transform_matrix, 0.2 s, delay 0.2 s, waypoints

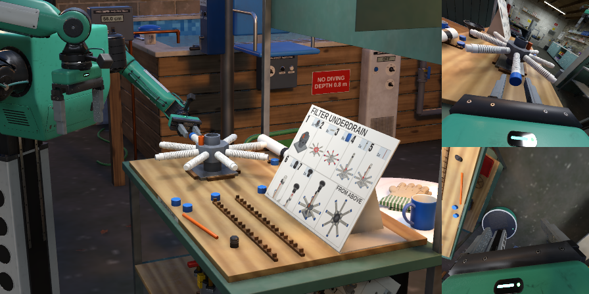R 460 -349 355, 0 0 -100, 0 -100 0, 110. L 233 490 95, 72 -66 -19, -63 -75 22, 40. Base. Camera 1386 -1408 698, -46 84 -28, 88 48 -1
right matrix: 1.000 0.000 -0.002 0.460 0.000 -1.000 0.000 -0.349 -0.002 0.000 -1.000 0.355; gripper: 0.110
left matrix: 0.285 -0.628 0.724 0.233 0.037 -0.748 -0.663 0.490 0.958 0.215 -0.190 0.095; gripper: 0.040
base: 0.000 0.000 0.000

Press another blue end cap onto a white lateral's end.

right matrix: 1.000 0.000 -0.001 0.459 0.000 -1.000 0.001 -0.349 -0.001 -0.001 -1.000 0.355
left matrix: 0.352 -0.632 0.690 0.236 0.002 -0.737 -0.676 0.530 0.936 0.239 -0.258 0.128
base: 0.000 0.000 -0.001
